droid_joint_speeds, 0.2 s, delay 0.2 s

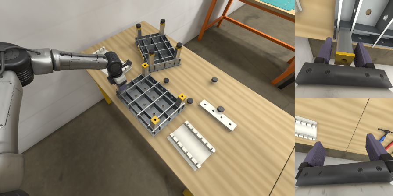R joints -33 127 15 102 119 -63 20, 480 -450 310, 0 0 -100, 0 -100 0, 94. L joints 93 49 -119 89 93 -63 14, 552 338 116, 0 0 -100, -43 -90 0, 52. Torso joints 378. Base. Head 23 60. Camera 221 26 710, 46 19 -87, 39 -92 0

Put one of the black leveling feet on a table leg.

[0.01, -0.01, -0.01, 0.00, 0.00, -0.01, -0.01, 0.00, 0.22, 0.10, 0.12, 0.15, 0.09, -0.29, 0.01, 0.45, -0.001, 0.000, 0.000, 0.00, 0.00, 0.00]
